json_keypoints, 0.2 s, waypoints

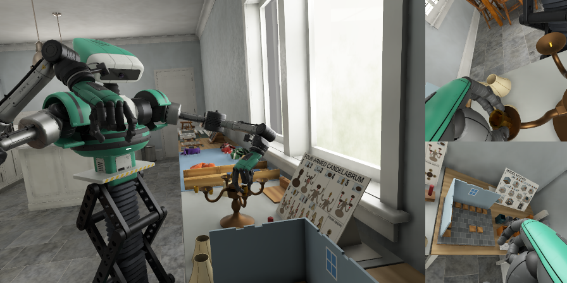R 436 -335 463, -1 0 -100, 98 18 -1, 40, tips 15 9 117, 15 85 118, 6 43 74, -10 40 66, -22 39 59. L 503 153 196, 0 0 -100, 48 88 0, 21, tips 16 -28 124, 24 -65 126, 6 -65 125, -10 -43 56, -22 -42 51. Base. Camera 957 -727 538, -54 83 -16, 84 54 -8
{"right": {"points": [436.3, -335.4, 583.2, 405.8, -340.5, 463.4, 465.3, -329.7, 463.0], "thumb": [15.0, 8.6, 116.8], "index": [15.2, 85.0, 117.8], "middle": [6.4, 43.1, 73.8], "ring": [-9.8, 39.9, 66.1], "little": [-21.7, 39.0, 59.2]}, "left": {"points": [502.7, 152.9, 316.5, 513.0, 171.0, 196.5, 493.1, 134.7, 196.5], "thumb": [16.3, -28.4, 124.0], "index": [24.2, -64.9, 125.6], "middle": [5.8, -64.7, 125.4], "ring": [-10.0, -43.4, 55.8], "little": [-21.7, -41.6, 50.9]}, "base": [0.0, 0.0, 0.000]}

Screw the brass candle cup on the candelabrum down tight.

{"right": {"points": [436.4, -335.1, 583.2, 405.8, -340.2, 463.4, 465.4, -329.4, 463.1], "thumb": [14.9, 8.5, 116.8], "index": [15.2, 84.5, 117.8], "middle": [6.4, 43.6, 73.4], "ring": [-9.8, 40.2, 65.9], "little": [-21.4, 39.0, 58.9]}, "left": {"points": [502.9, 152.9, 317.1, 512.8, 162.0, 197.2, 493.7, 143.4, 197.1], "thumb": [15.3, -31.4, 123.0], "index": [24.2, -61.9, 124.5], "middle": [5.8, -62.7, 124.4], "ring": [-10.1, -43.7, 55.5], "little": [-21.2, -41.1, 51.6]}, "base": [0.1, 0.0, 0.000]}
